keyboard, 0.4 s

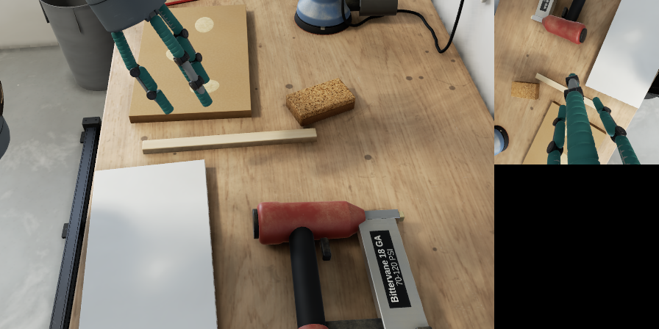R -105 532 609, 41 89 -18, -35 -3 -94, 69. Camera 683, -3 75 66, 100 4 0

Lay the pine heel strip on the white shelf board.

> d10 f17 w11 k5 q15 l2 x9
